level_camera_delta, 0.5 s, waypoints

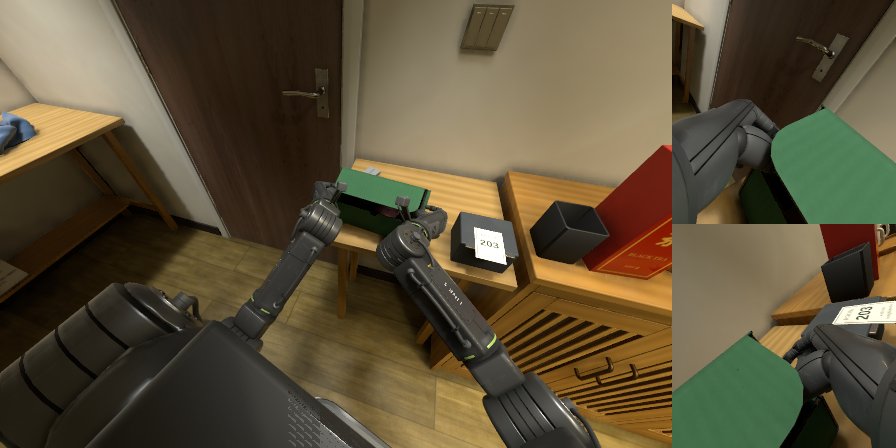R 214 414 439, -1 38 92, 100 0 1, 9, tips 12 23 104, 13 53 105, 6 36 57, -9 35 50, -19 33 46. L 10 416 518, 62 39 68, 74 0 -68, 0, tips 12 -33 104, 14 -43 105, 6 -38 53, -9 -36 47, -18 -35 43. Base. Camera 508, 0 73 68, 100 0 0

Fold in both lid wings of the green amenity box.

R498492476496492495516t501488501i500514501m500500504r500499505l501500504 L500502500499501500500t505469483i508534476m500500500r500501500l501501501 B500500500
